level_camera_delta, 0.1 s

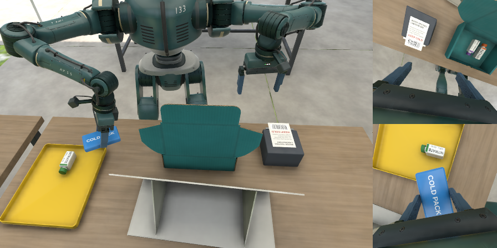R -305 619 540, -28 95 -13, -41 1 91, 70. L 220 494 624, 0 100 0, -100 0 -7, 110. Base. Camera 731, -2 72 69, 100 3 0

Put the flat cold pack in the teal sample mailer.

R549491539500480500492 L500500500 B500500500
